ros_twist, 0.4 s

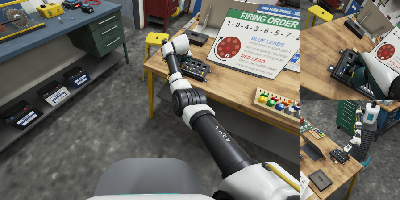R 739 -207 49, 3 -2 -100, 83 -55 4, 13, tips 15 28 124, 15 67 126, 7 44 69, -10 41 60, -21 39 56. Base. Camera 103 -3 530, 59 -1 -81, -1 -100 0

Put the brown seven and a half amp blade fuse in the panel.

twist: {linear: {x: 0.000, y: 0.000, z: 0.031}, angular: {x: -0.02, y: -0.03, z: 0.00}}
gripper: {position: 0.015}
thumb: {thumb_x: -0.001, thumb_y: 0.007, thumb_z: 0.002}
index: {index_x: 0.000, index_y: 0.000, index_z: 0.000}
middle: {middle_x: 0.001, middle_y: 0.000, middle_z: 0.003}
ring: {ring_x: 0.000, ring_y: 0.000, ring_z: 0.011}
little: {little_x: -0.001, little_y: 0.000, little_z: 0.006}
cmd_vel: {linear: {x: 0.000, y: 0.000}, angular: {z: 0.000}}
